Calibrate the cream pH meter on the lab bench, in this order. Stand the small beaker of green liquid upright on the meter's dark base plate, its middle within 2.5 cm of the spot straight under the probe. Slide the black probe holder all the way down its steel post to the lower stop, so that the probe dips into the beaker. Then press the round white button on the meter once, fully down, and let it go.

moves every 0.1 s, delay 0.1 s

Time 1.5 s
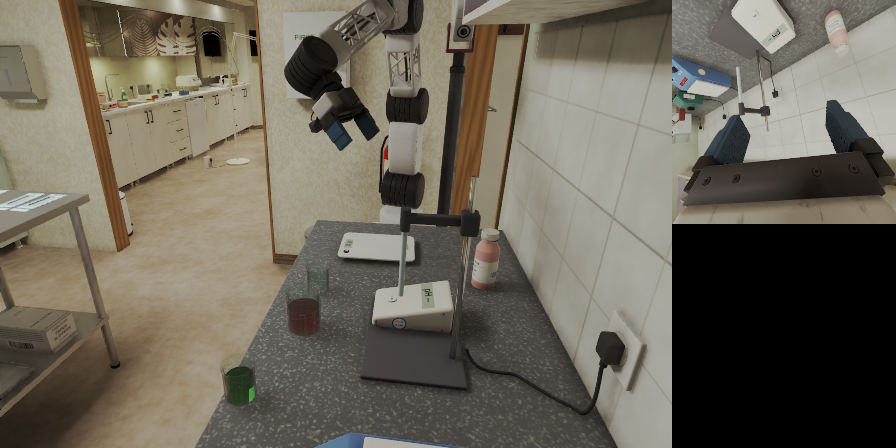C523 R513544472554575462561496579094e553470628

hold
R498503497499498502500
R494507493497496506500
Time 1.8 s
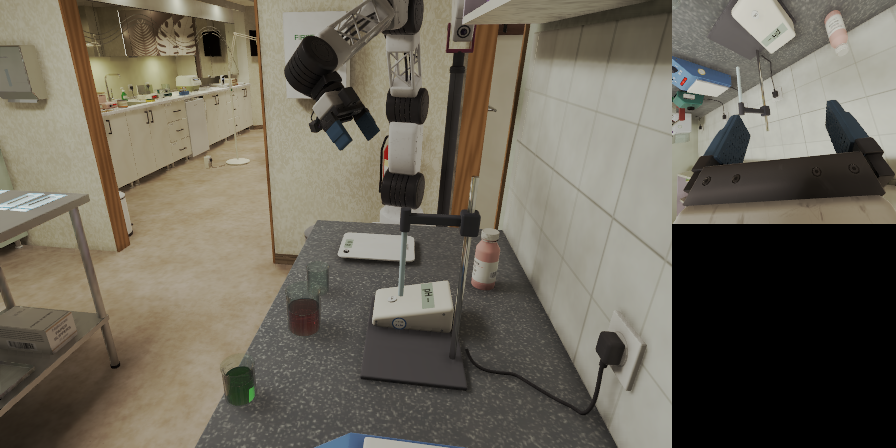C523 R513544472554575462561496579094e553470628

R489514487494492512500
R483520480490487517500
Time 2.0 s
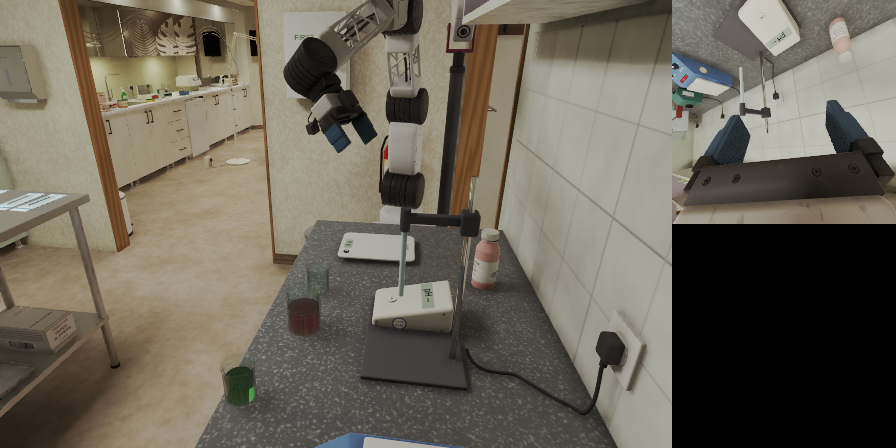C523 R512546470552576462559500581094e552470626

R479525474489484521500
R477527472489482523500
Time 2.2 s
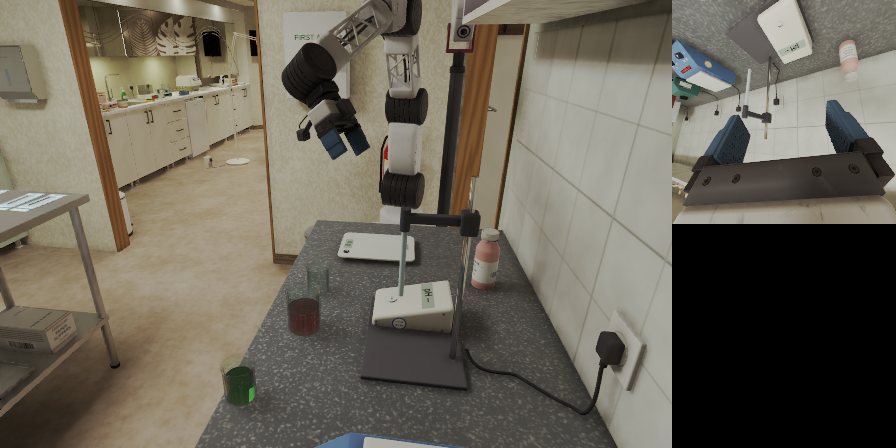C523 R507551465545580461547516587094e551471623

R477528471489480523500
R477528470489479523500
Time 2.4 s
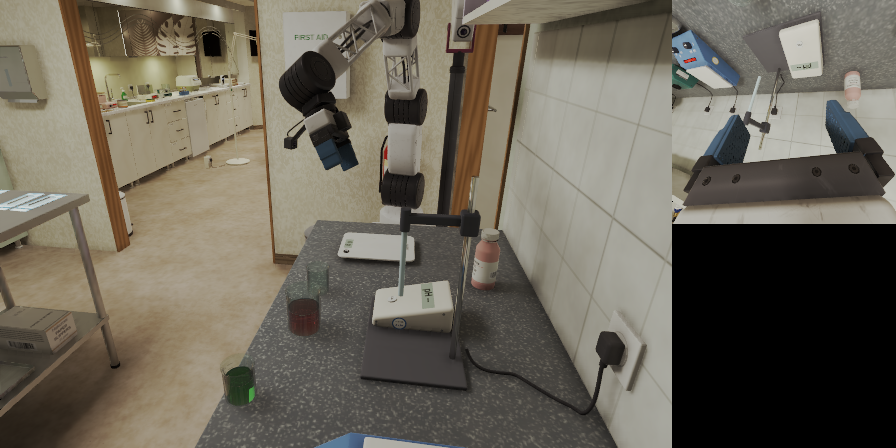C523 R502557459536584460530530590094e548473617

R476529470490479523500
R475528470491478523500
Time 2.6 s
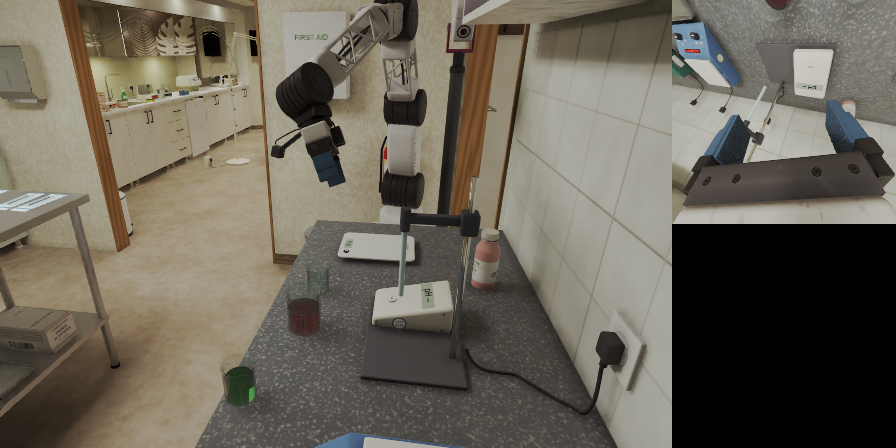C523 R497563452528586458510541591094e546476611

R475530469492477523500
R475530468492477522500
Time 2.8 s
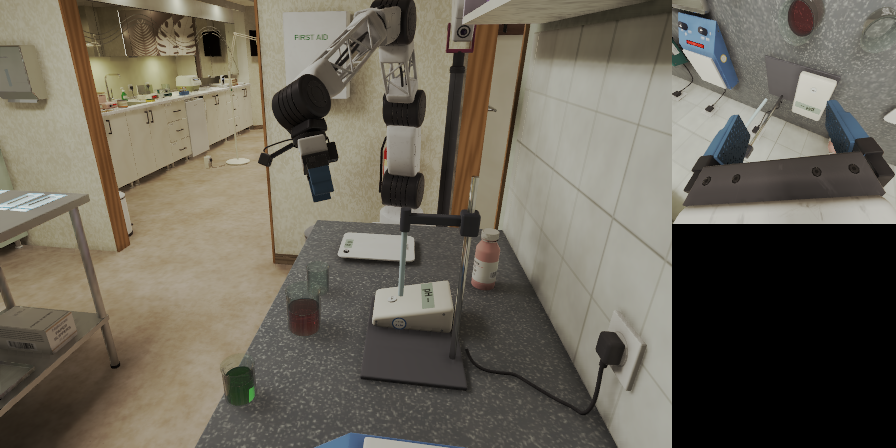C523 R492569446521588457487546588094e544478605

R475530468493476521500
R475530468494476521500
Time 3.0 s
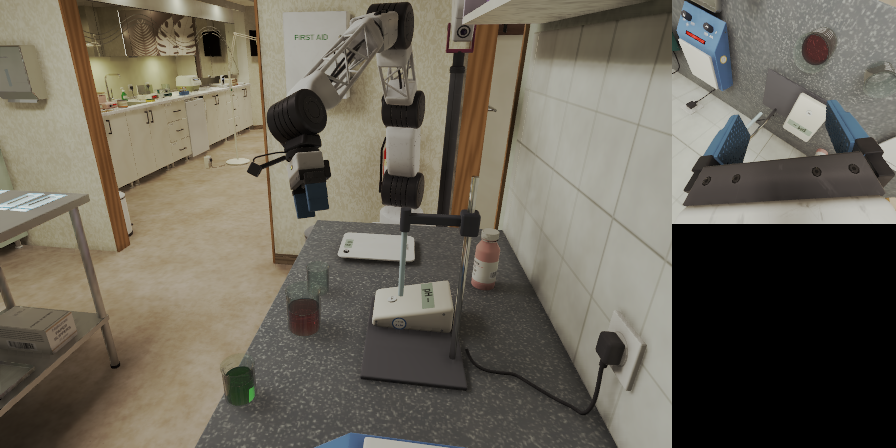C523 R487576439515588455464547581094e541482598

R474530467494475520500
R474531467494474520500
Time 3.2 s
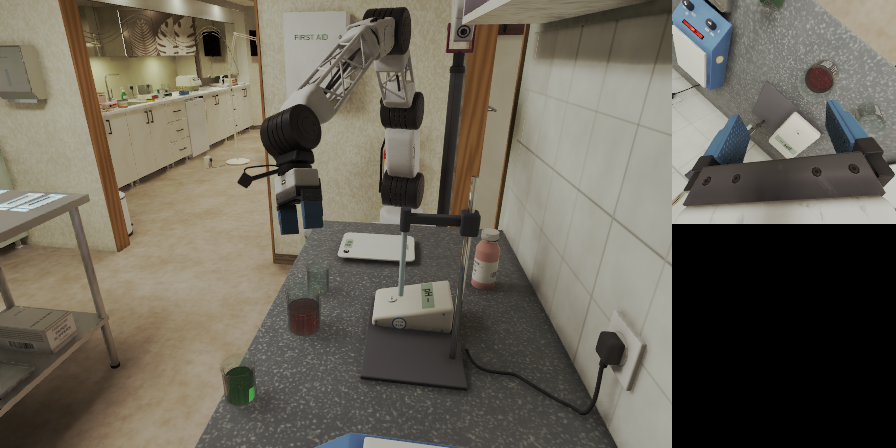C523 R481583432510588454443543570094e538486592

R474531466494474519500
R474531466494474518500
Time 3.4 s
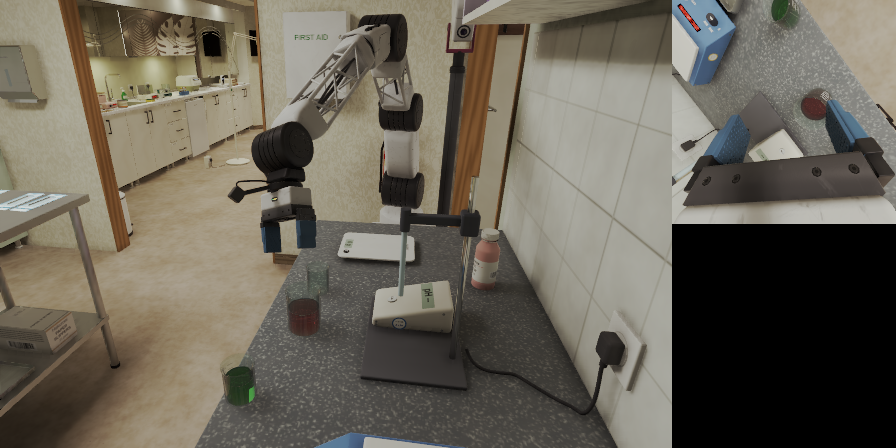C523 R476589424506587452425536555094e534491584

R474532466494473518500
R474532465494473517500
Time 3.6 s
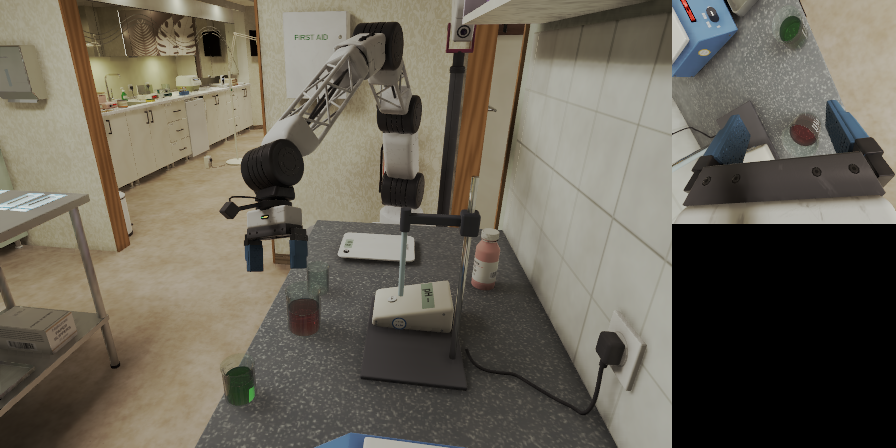C523 R472594419505586450414530542094e530496577

R475532465494473516500
R476531466493473515500
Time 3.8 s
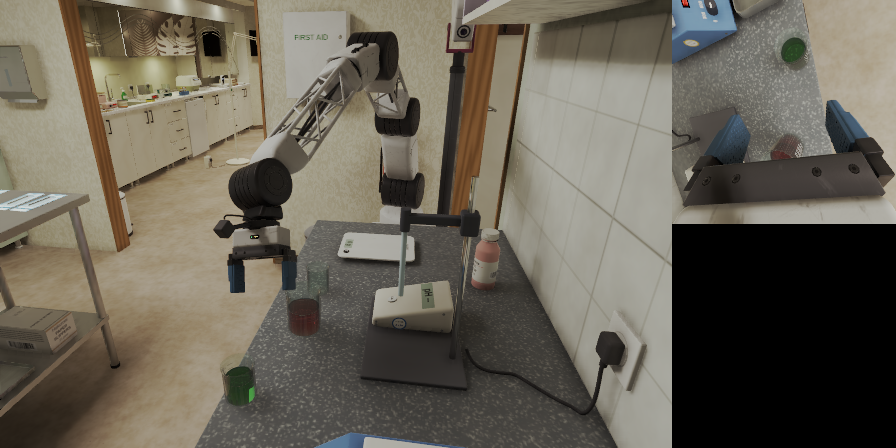C523 R465603409505584447403517517094e526503570

R480526471494478512500
R485519479495484509500
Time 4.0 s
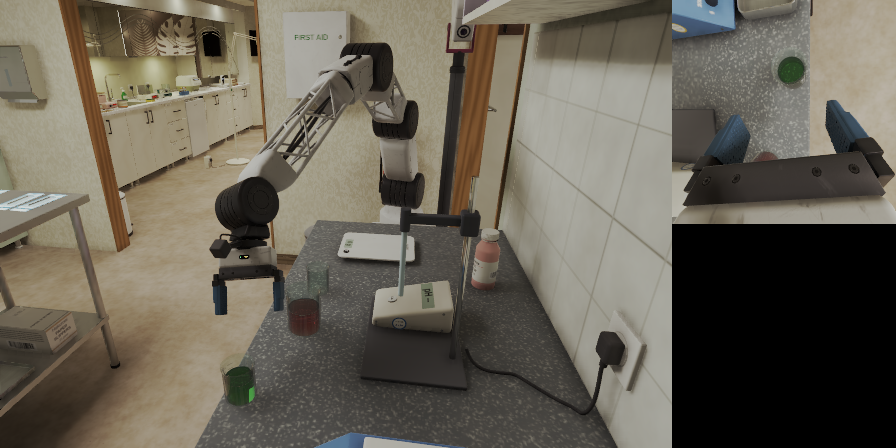C523 R461608404507583445400509502094e521510563

R491510488497491505500
hold
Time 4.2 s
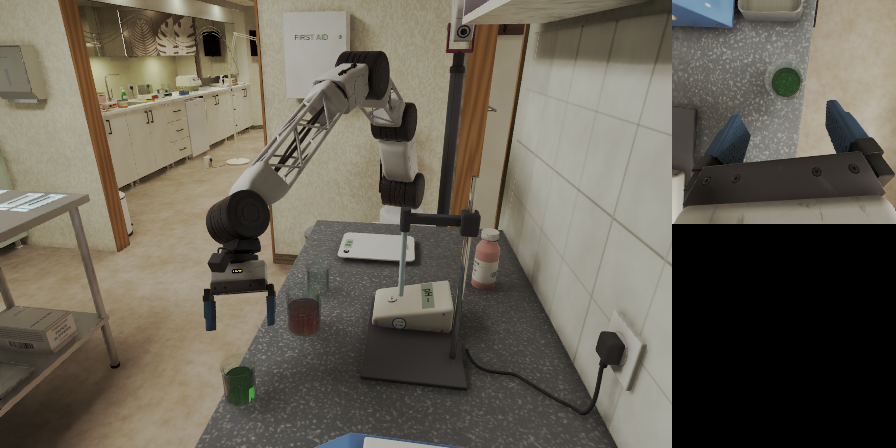C523 R457613399508581443401501487094e518515559

R499500499
R499499500499500500500
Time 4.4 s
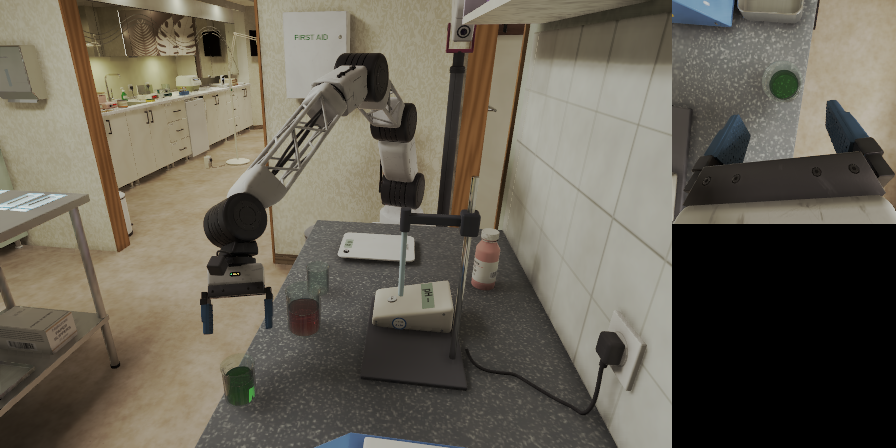C523 R457613398509581442401500486094e518516558

R500500500
hold
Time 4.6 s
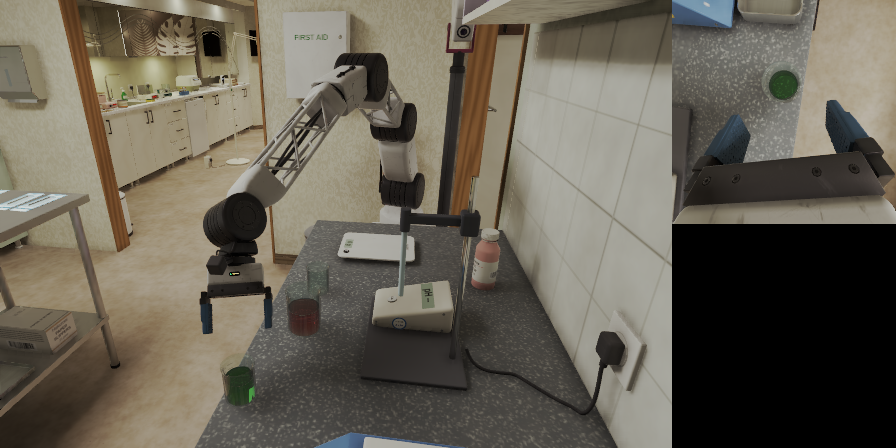C523 R457613398509581442401500486094e517516558

hold
R500504497
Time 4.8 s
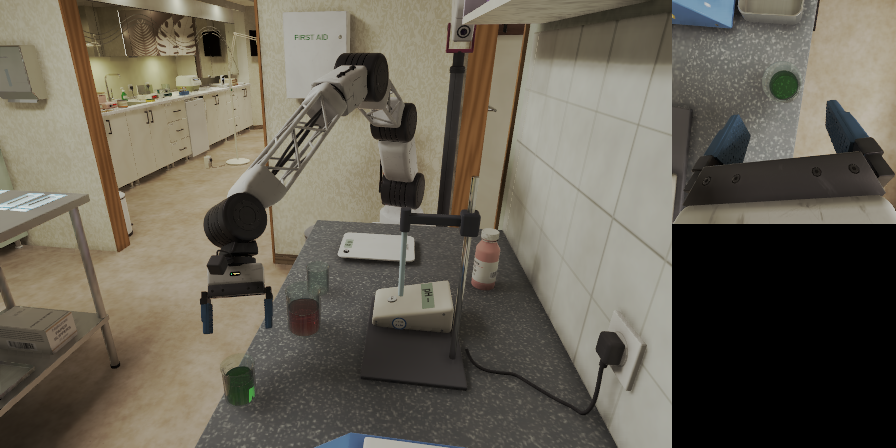C523 R457613398509581442401500486094e518516558

R500510493
R501518488
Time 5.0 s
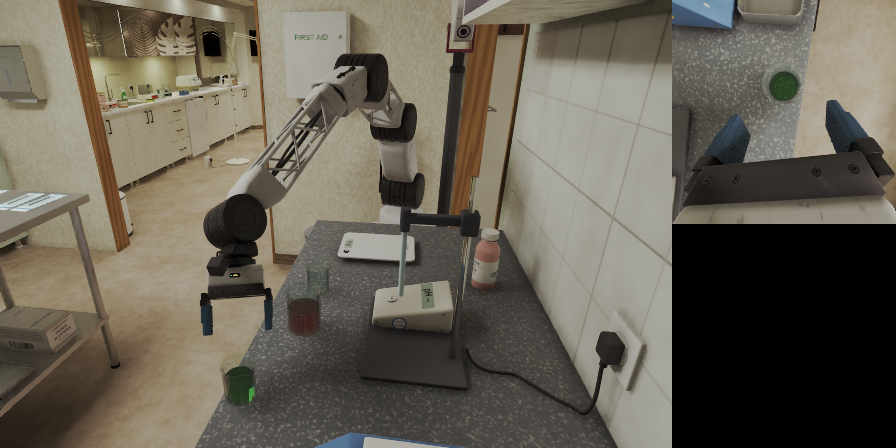C523 R457614397509581442401500486094e517517557

R502522484
R503524483
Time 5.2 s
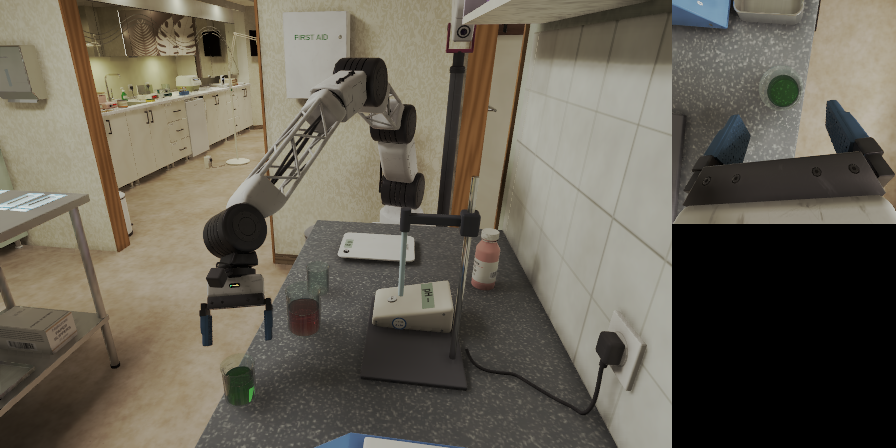C523 R457619394509581442401500486094e517519555

R502524484
R502519485
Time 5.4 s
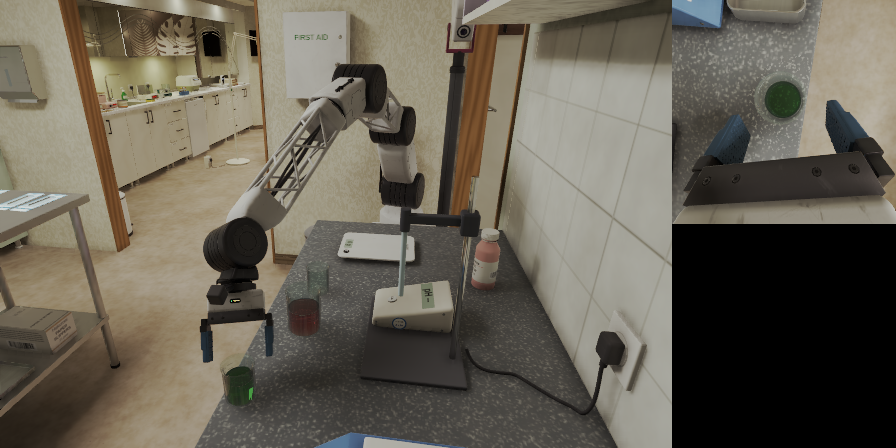C523 R458624391509581442401500486094e516523551

R502517488
R501511491
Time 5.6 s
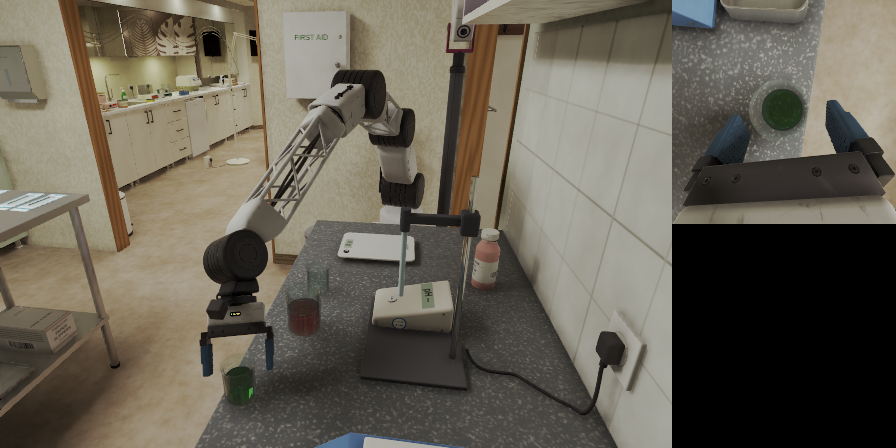C523 R458628388509581442401500486094e515527548

R501510493
R501507495
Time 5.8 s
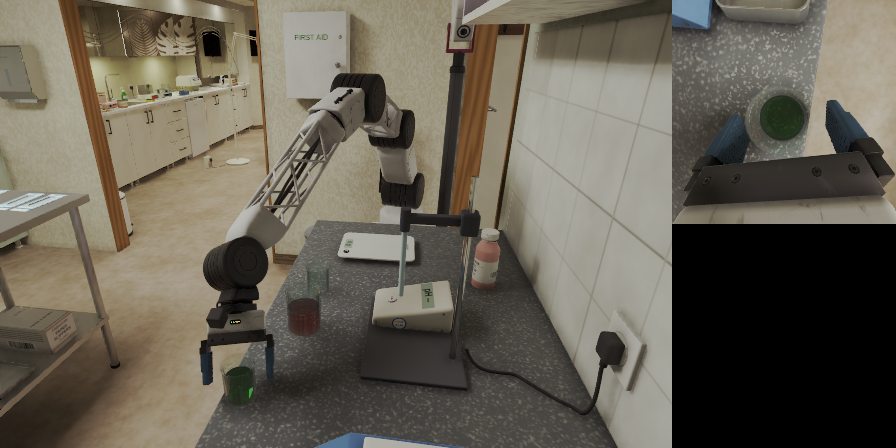C523 R458631386509581442401500486094e515529546

hold
hold
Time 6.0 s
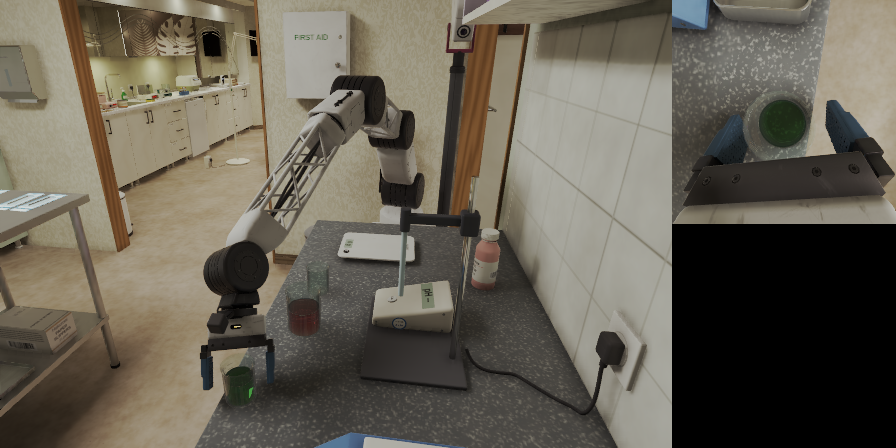C523 R458632385509581442401500486094e515531545

R500500500500500500460
R500500500500500500460
R500500500500500500460
hold
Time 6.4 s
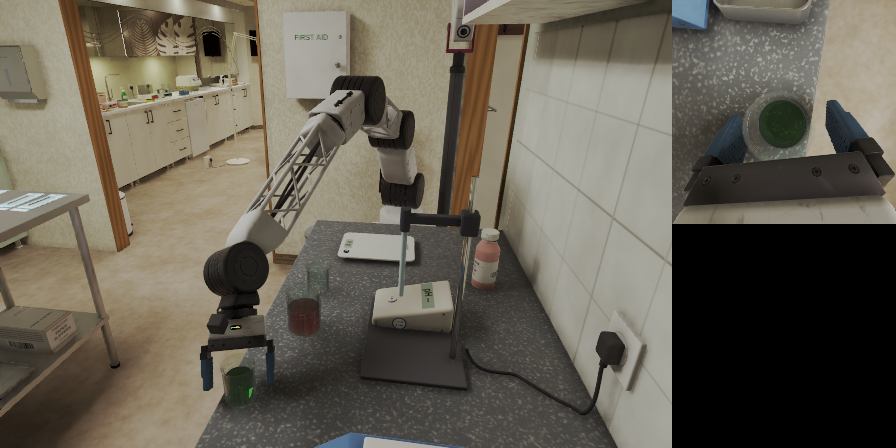C523 R458632385509581442401500486094e515531545

hold
R500500500500500500460
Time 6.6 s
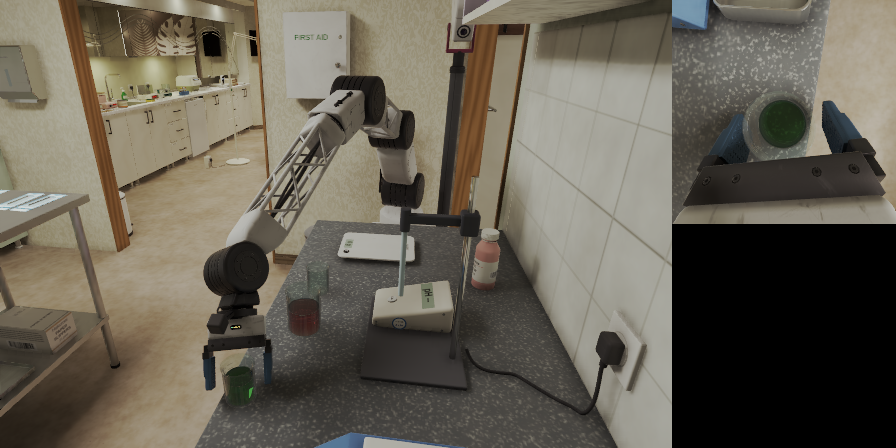C523 R458632385509581442401500486079e515531545

R500500500500500500472
hold
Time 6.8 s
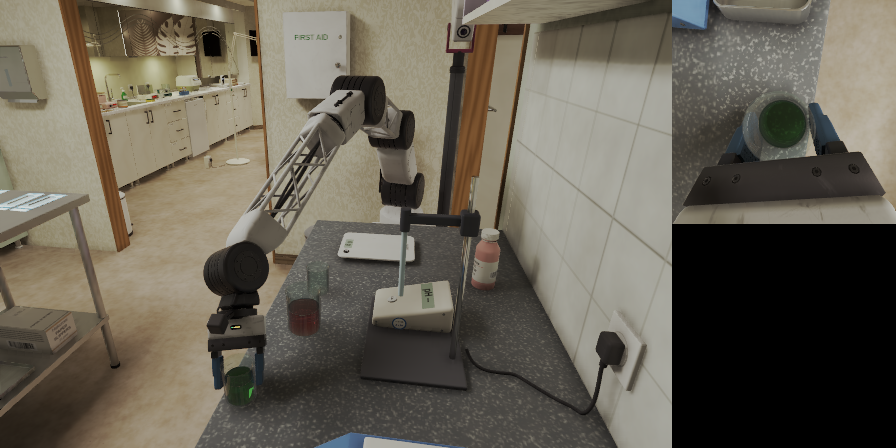C523 R458632385509581442401500486055e515531545

hold
hold
R500494500
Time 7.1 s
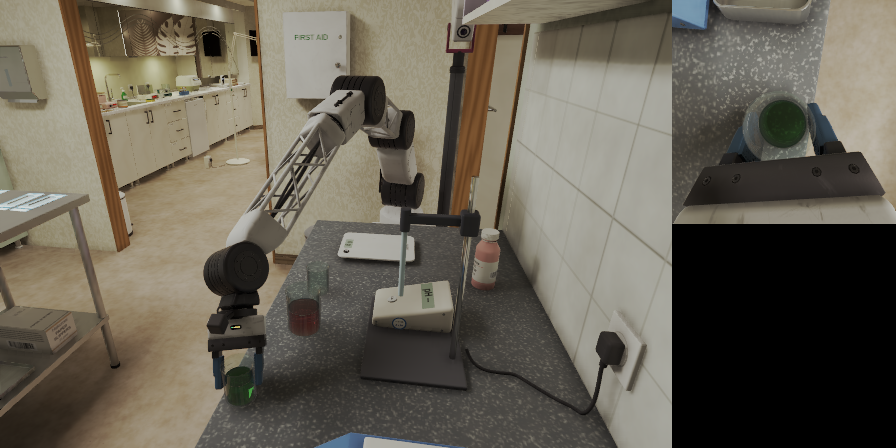C523 R458632385509581442401500486055e515531545

R501487501
R502477502
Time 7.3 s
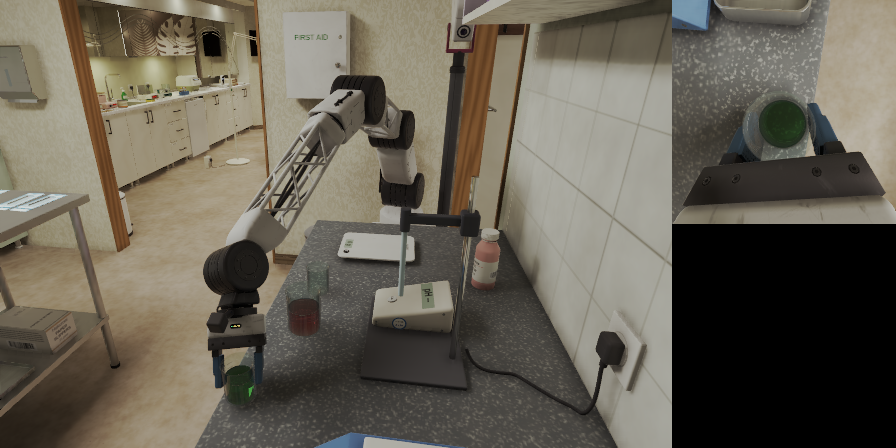C523 R458630385509581442401500486055e515530545

R505472504500499500500
R512466508500498500500
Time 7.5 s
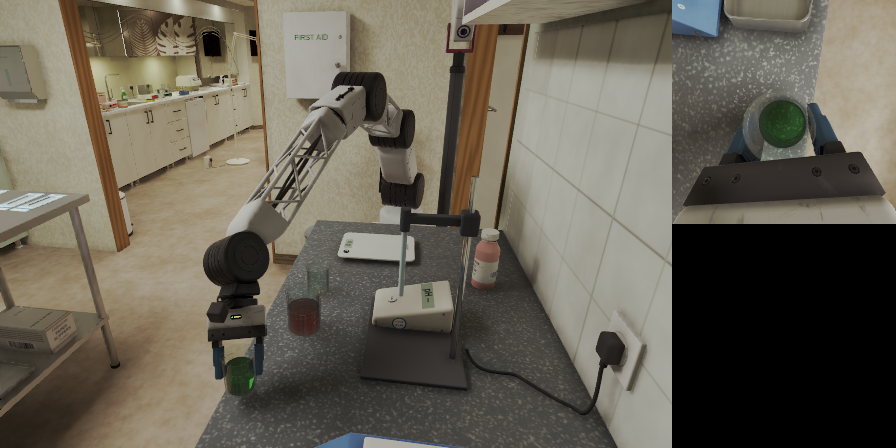C523 R459625385509581442401500486055e516528546

R519467512500497500500
R526469517500495500500
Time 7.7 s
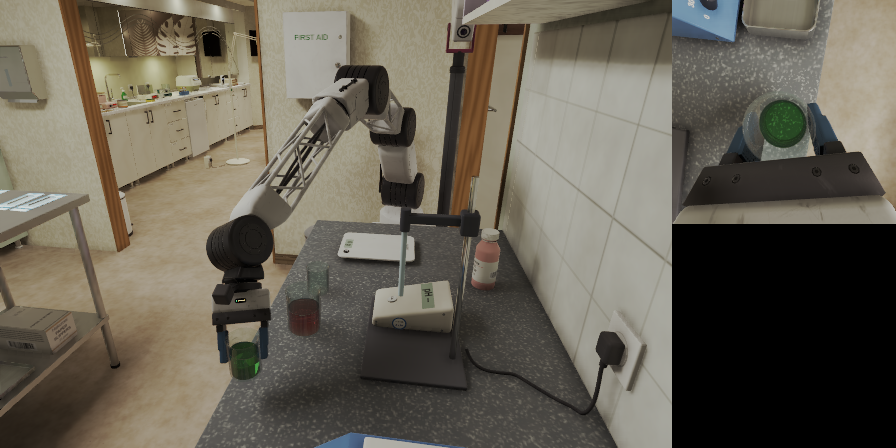C523 R462618388510581442401500484055e518524549

R531475522501494500500
R536483525501494500500
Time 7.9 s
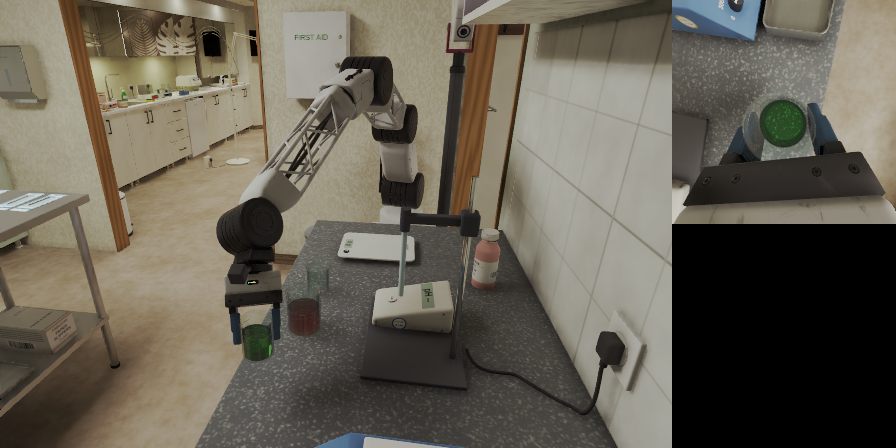C523 R468612392512581442402500480055e521519553

R539491526500494500500
R540497526500494500500
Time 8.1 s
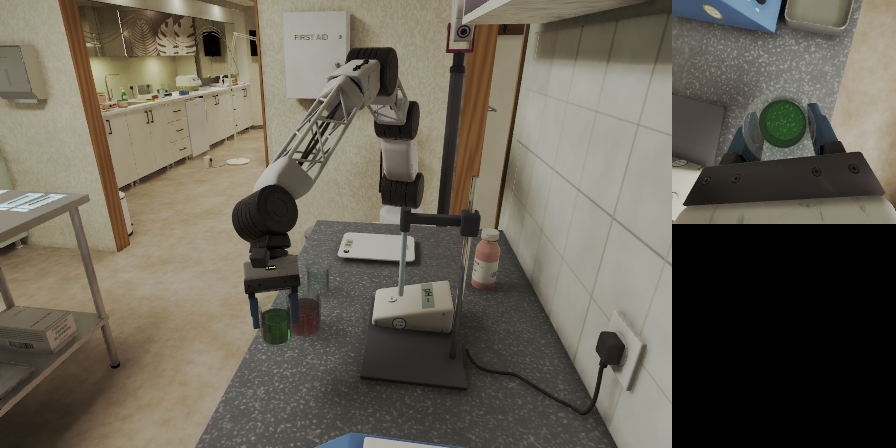C523 R476609397514581443403500476055e525513559

R538500526500495499500
R537502526500495499500
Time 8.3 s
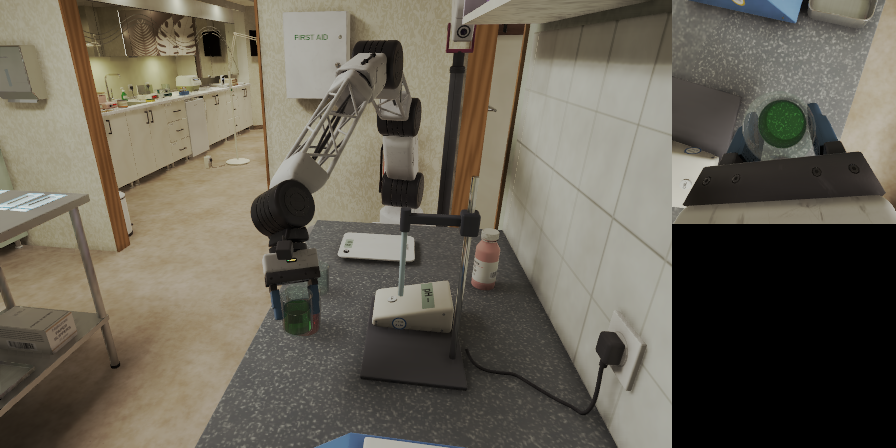C523 R485608403516581443404500472055e529508564

R537505525501494500500
R536505525501494500500
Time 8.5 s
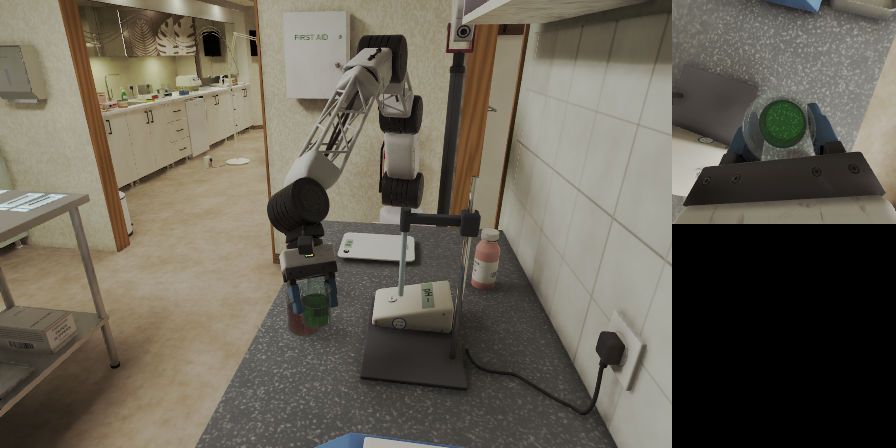C523 R493609408519581444405500468055e533505569

R536506525500495500500
R537506525500495500500
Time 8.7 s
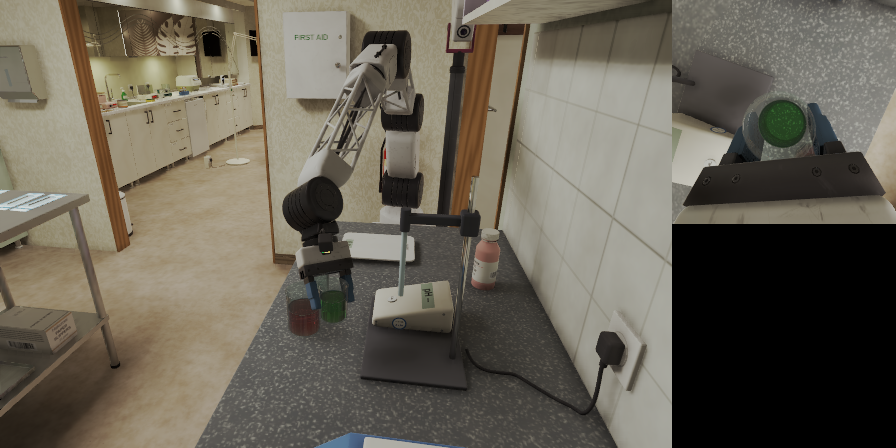C523 R500610414521581445407500464055e537502573

R536507524500495500500
R531507522500496500500
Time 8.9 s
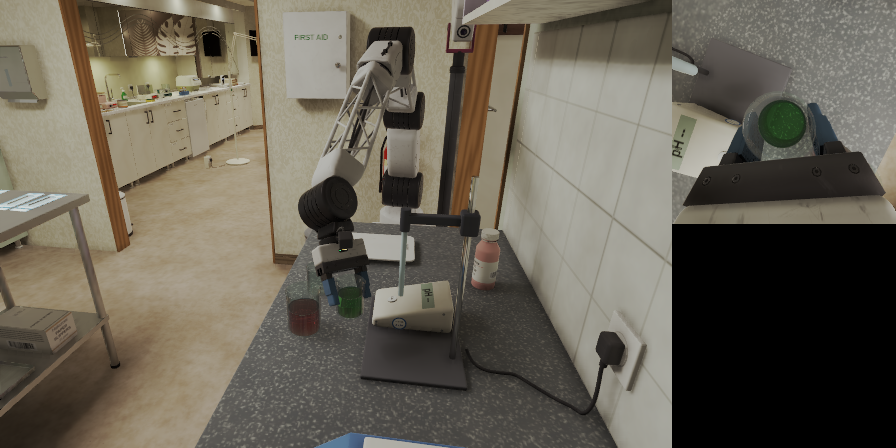C523 R507611418522581446408500462055e540499577

R528506519501496500500
R521504514
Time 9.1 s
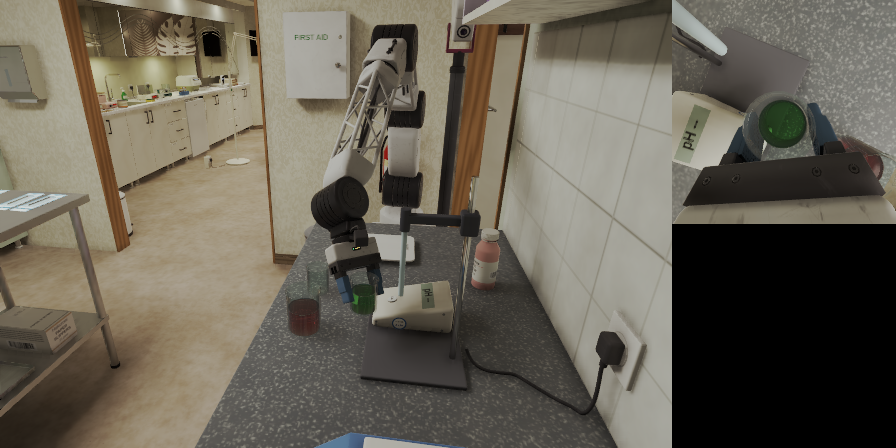C523 R515613424524581446409500458055e543497581

R513502509500498499500
R506502505
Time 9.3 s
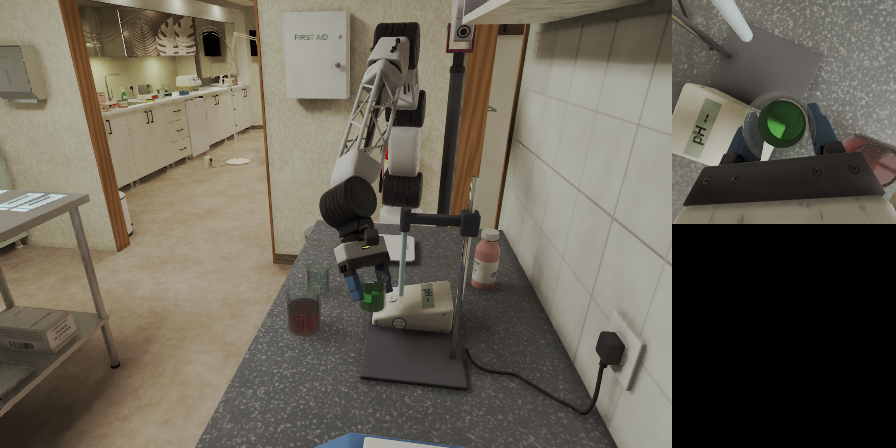C523 R518614426525581447410500457055e545496583

R502500502
hold
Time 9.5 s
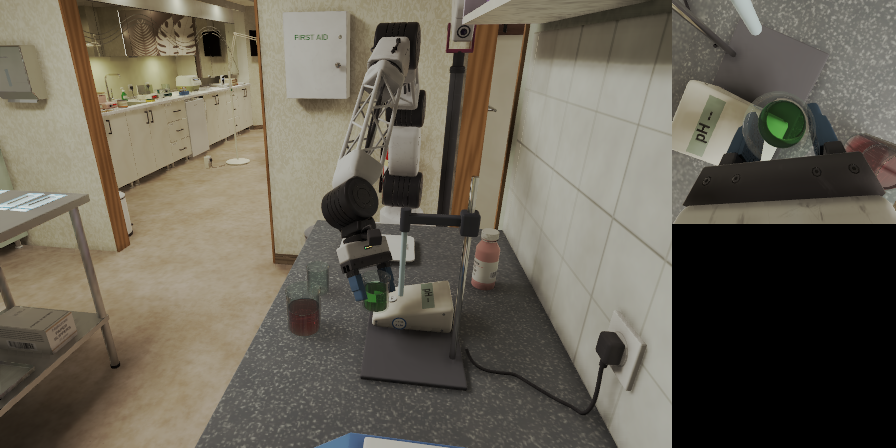C523 R520614427526581447410500456055e546496584

hold
R502503496
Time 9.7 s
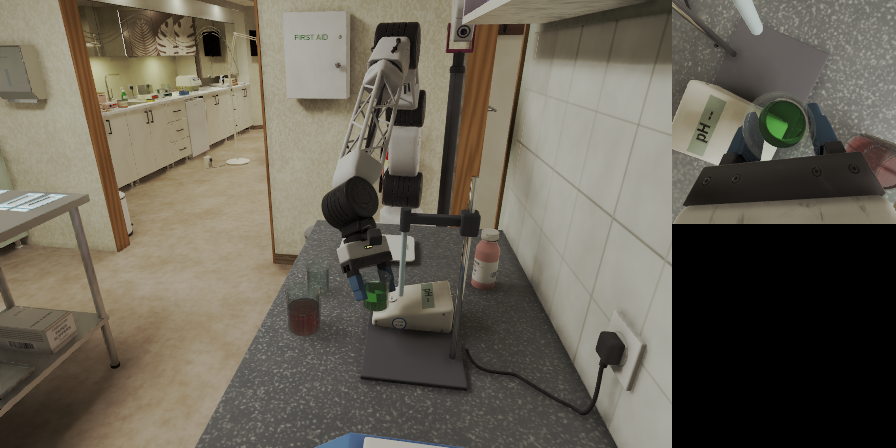C523 R520614427526581447410500456055e546496584

R504506492
R506510488
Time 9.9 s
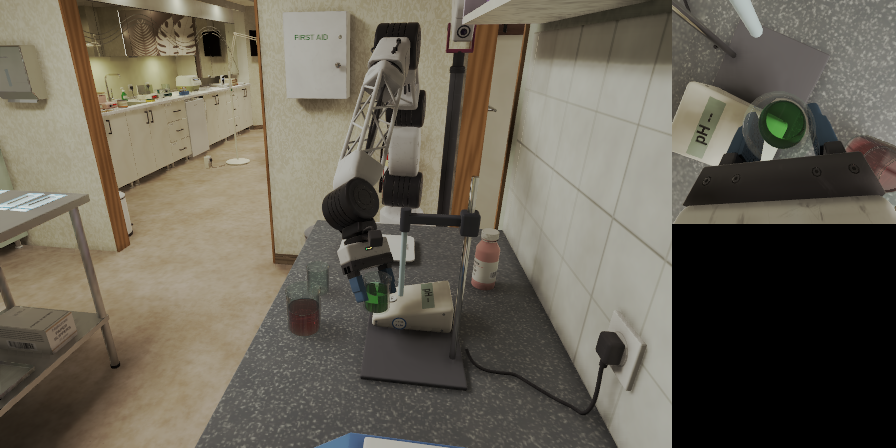C523 R521615426526581447410501456055e546496583

R507511486
R507514485
